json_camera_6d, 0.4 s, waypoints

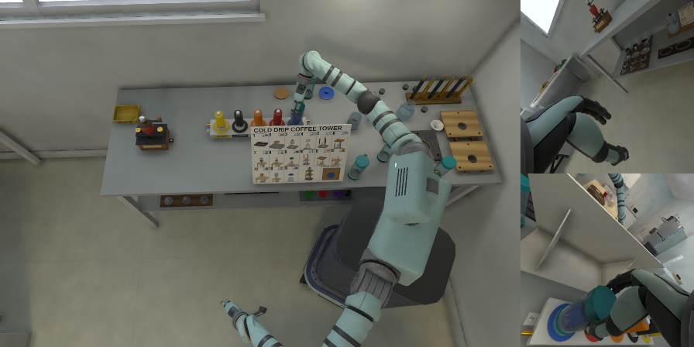R 170 -297 1473, 0 40 92, -45 82 -36, 57, tips 13 6 104, 18 77 106, 3 74 106. L -103 537 1318, 2 40 92, 81 53 -25, 51, tips 13 -8 105, 18 -71 106, 4 -71 105. Base. Camera 1419, -1 -40 -92
{"right": {"position": [0.170, -0.297, 1.473], "rotation": [0.892, 0.412, -0.183, -0.451, 0.819, -0.355], "gripper": 0.057, "thumb": [0.013, 0.006, 0.104], "index": [0.018, 0.077, 0.106], "middle": [0.003, 0.074, 0.106]}, "left": {"position": [-0.103, 0.537, 1.318], "rotation": [0.584, -0.747, 0.318, 0.811, 0.530, -0.246], "gripper": 0.051, "thumb": [0.013, -0.008, 0.105], "index": [0.018, -0.071, 0.106], "middle": [0.004, -0.071, 0.105]}, "base": [0.000, 0.000, 0.000]}

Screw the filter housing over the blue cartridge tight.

{"right": {"position": [0.172, -0.298, 1.474], "rotation": [0.831, 0.507, -0.227, -0.556, 0.766, -0.323], "gripper": 0.038, "thumb": [0.014, 0.021, 0.104], "index": [0.018, 0.065, 0.105], "middle": [0.003, 0.069, 0.105]}, "left": {"position": [-0.103, 0.536, 1.319], "rotation": [0.584, -0.746, 0.320, 0.812, 0.532, -0.241], "gripper": 0.052, "thumb": [0.013, -0.008, 0.105], "index": [0.018, -0.072, 0.106], "middle": [0.004, -0.071, 0.105]}, "base": [-0.001, 0.000, 0.000]}
